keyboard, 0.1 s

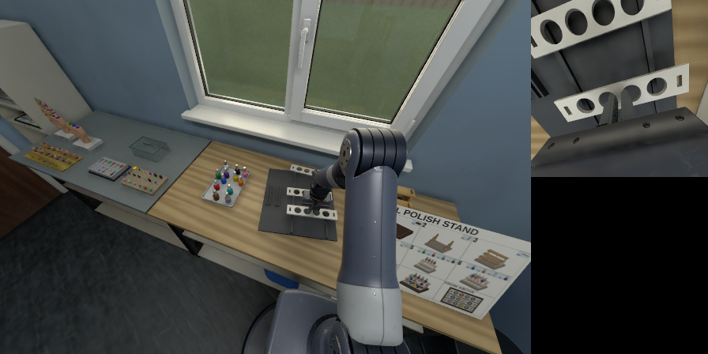R 211 754 459, 0 100 0, 99 0 -15, 9. Base. Camera 810, 0 75 66, 100 0 0

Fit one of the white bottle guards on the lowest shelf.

> d19 r9 w5 e1 x9
